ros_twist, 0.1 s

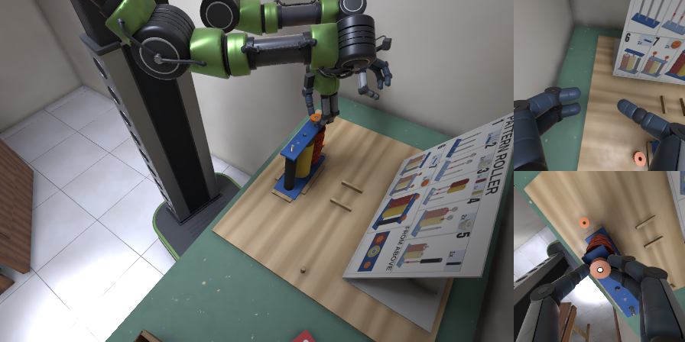R 402 204 185, 0 0 -100, 97 -26 0, 24, tips 0 -21 145, 12 20 146, -12 20 146. L 457 418 172, 68 18 -71, 25 -97 0, 46, tips 0 32 129, 12 -31 131, -12 -31 131. Base. Camera 737 -282 687, -48 40 -78, 67 74 -4

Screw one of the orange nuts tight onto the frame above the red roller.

right_twist: {linear: {x: 0.005, y: 0.005, z: 0.002}, angular: {x: -0.02, y: 0.02, z: -2.02}}
right_gripper: {position: 0.006}
right_thumb: {thumb_x: 0.000, thumb_y: -0.014, thumb_z: 0.004}
right_index: {index_x: 0.000, index_y: 0.000, index_z: 0.000}
right_middle: {middle_x: 0.000, middle_y: 0.000, middle_z: 0.000}
left_twist: {linear: {x: 0.000, y: 0.000, z: 0.000}, angular: {x: 0.00, y: 0.00, z: 0.00}}
left_gripper: {position: 0.046}
left_thumb: {thumb_x: 0.000, thumb_y: 0.000, thumb_z: 0.000}
left_index: {index_x: 0.000, index_y: 0.000, index_z: 0.000}
left_middle: {middle_x: 0.000, middle_y: 0.000, middle_z: 0.000}
cmd_vel: {linear: {x: 0.000, y: 0.000}, angular: {z: 0.00}}
